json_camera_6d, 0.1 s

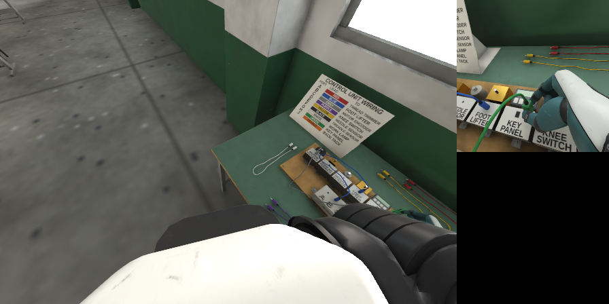R 699 255 630, -43 -11 90, 85 -39 36, 4, tips 17 34 124, 15 60 126, 7 45 63, -10 43 56, -22 42 51. Base. Head -12 57. Camera 781, 0 -54 -84
{"arm": {"position": [0.699, 0.255, 0.630], "rotation": [-0.307, -0.916, -0.257, 0.850, -0.386, 0.358], "gripper": 0.004, "thumb": [0.017, 0.034, 0.124], "index": [0.015, 0.060, 0.126], "middle": [0.007, 0.045, 0.063], "ring": [-0.010, 0.043, 0.056], "little": [-0.022, 0.042, 0.051]}, "base": [0.000, 0.000, 0.000], "head": [-0.215, 1.002]}

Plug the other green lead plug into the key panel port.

{"arm": {"position": [0.694, 0.251, 0.635], "rotation": [-0.333, -0.904, -0.267, 0.842, -0.412, 0.347], "gripper": 0.000, "thumb": [0.019, 0.043, 0.121], "index": [0.017, 0.050, 0.123], "middle": [0.007, 0.045, 0.063], "ring": [-0.010, 0.042, 0.056], "little": [-0.021, 0.041, 0.051]}, "base": [0.000, 0.000, 0.000], "head": [-0.215, 1.002]}
